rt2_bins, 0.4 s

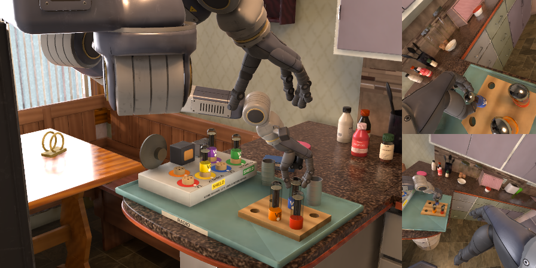R 324 -124 413, 2 26 -96, 100 -4 2, 96, tips 15 -12 123, 21 106 124, 4 106 125, -13 107 122, -28 104 102. L 623 152 99, 0 1 -100, -99 17 0, 24, tips 15 -27 124, 24 -66 125, 6 -66 125, -10 -40 63, -21 -39 57. Base. Camera -134 -797 603, 43 85 -30, 89 -45 0

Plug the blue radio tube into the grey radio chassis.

0 128 128 128 128 128 128 0 128 128 128 128 128 128 128 128 128 128 128 128 128 128 128 122 150 166 128 128 152 232 128 126 128 128 129 128 128 129 128 128 128 126 127 128 127 128 128 128
